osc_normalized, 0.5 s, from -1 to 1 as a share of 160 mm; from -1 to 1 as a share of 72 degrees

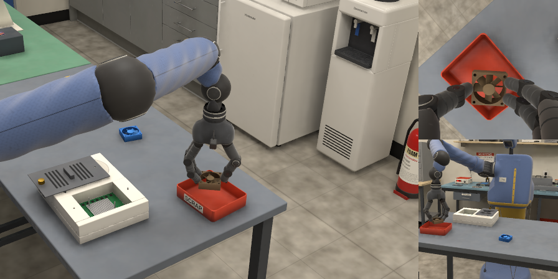R 906 -325 89, 0 -1 -100, -74 67 0, 51, tips 0 -37 177, 15 36 178, -15 36 178. Camera 14 -1387 1020, 55 66 -51, 79 -62 5

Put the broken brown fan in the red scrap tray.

[0.007, -0.013, -0.331, 0.000, 0.000, 0.000, 0.52, 0.000, 0.000, 0.000, 0.000, 0.000, 0.000, 0.000, 0.000, 0.000]
